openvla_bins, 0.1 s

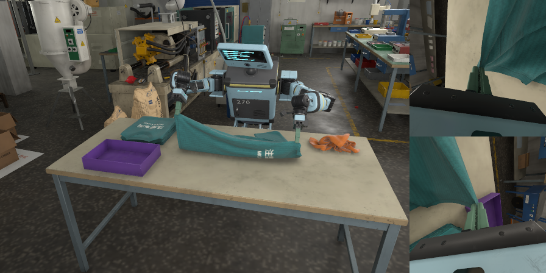R -148 -125 1568, -14 97 -20, -23 -22 -95, 2. L 461 23 1452, -14 97 -18, 23 21 95, 2. Base. Camera 788, -3 -90 -43

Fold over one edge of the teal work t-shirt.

128 132 127 129 128 128 5 127 132 127 129 129 128 1 128 128 128
